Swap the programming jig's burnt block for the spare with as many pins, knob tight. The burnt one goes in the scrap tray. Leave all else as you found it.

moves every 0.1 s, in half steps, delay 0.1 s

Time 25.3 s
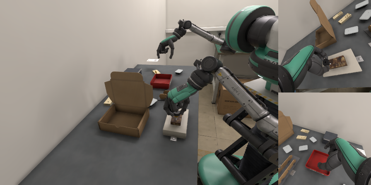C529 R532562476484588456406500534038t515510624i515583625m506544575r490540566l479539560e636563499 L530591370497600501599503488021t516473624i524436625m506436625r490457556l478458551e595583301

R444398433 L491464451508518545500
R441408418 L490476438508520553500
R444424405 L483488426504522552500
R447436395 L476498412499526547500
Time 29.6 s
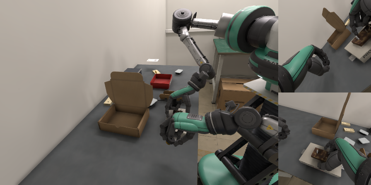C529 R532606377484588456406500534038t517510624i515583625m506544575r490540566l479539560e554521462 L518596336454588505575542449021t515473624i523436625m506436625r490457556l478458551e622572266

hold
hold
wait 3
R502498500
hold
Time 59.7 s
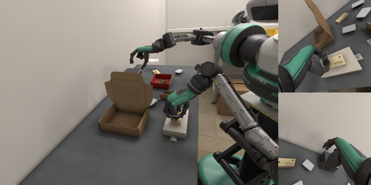C529 R492573458457590509421458545056t515511625i524582626m507582625r490540566l479540559e594551502 L530599371500600500599500485022t515473624i524436625m507436625r490457556l478458551e584593298

hold
L502498499t501489497i499506499m500505498
L503498495500502500500t500498500i500501500m500501500
L499498477500504500500t500501500i500499500m500499500
L497498460500504500500t500502500m500499500
L509498455500504500500t499502500i499500499m500498500
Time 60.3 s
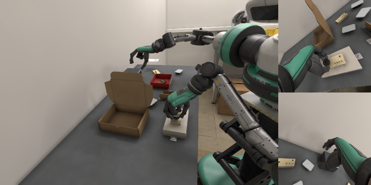C529 R492573459457590509421458545056t515511625i524582626m507582625r490540566l479540559e594551502 L530599368500600500599500483025t516474624i524432626m507435625r490457556l478458551e586593295

L525498471500504500500t500503500i499500499m500497500
L530498513500504500500t500507500i500493500m500491500r500501502l500501502
L525500551500504500500t500508500i500490500m500490500r500501504l500501503
L525500576i501492500r500503505l501502506
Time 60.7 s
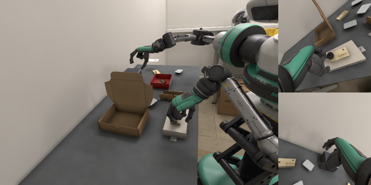C529 R492573458457590509421458545056t515511625i524582626m507582625r490540566l479540559e594551502 L533599364499600500598501481036t516479624i522426626m507429626r490458557l478459552e587594294

L528500581i502501499r500501506
L512500562i501505500m501504499r500500504l500500503
L484498531i500503500m500509498r500499503l500500502e476478515
L463498483r500500502l500500502e486466474
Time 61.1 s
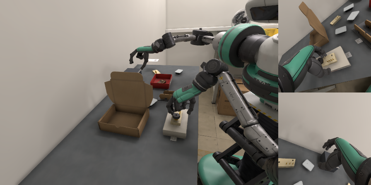C529 R493573459457590509421458545056t515511625i524582626m507582625r490540566l479540559e594551502 L536599378499600500598500480046t515483624i524421625m506422625r490459563l478460557e582593302

L459500441m500501500e507474446
L474500418m500499500r500501501
L497498417r500501501l501501501
L522498450m500499500
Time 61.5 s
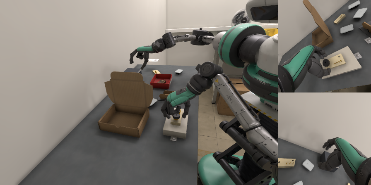C529 R492573458457590509421458545056t515511625i524582626m507582625r490540566l479540559e594551502 L529599366500600500598500479045t515483624i524423625m506423625r490460565l478460559e586590290

L537500490
L531500532
L520502556
L519500574
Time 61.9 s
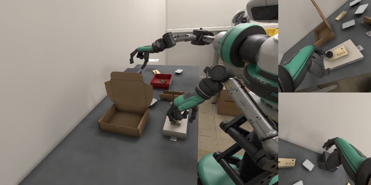C529 R492573458457590509421458545056t515511625i524582626m507582625r490540566l479540559e594551502 L534599365499600500598501481047t515483624i521419625m506423625r490460566l479461560e587591291

L524500580i502509500
L508500563i501511500m501506500
L482500533i501503500m501512499
L461498483m500504499
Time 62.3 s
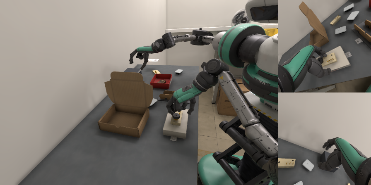C529 R493573459457590509421458545056t515511625i524582626m507582625r490540566l479540559e594551502 L536599378500600500598500480045t515483624i524425625m506422626r490460566l479461560e582591300

L458500443i500499500m500501500
L475500416m500499500e527494437
L497500417e537496433
L522498450i500499500m500499500
